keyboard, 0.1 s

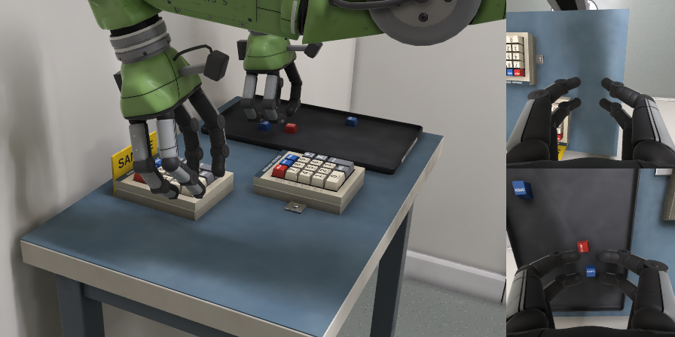R 48 428 1050, 13 99 -6, -43 0 -90, 24, tips 18 -20 131, 18 20 131, -18 20 130, -18 -20 130. L -59 350 685, 32 95 -4, -42 11 -90, 30, tips 18 23 146, 18 -23 147, -18 -23 147, -18 23 147. Base. Camera 452, 1 44 90, 100 -2 0

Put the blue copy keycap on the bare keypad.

R> f5 x8 thumb 0 3 0 index 0 -3 0 middle 0 -3 0 ring 0 3 0 L> x1
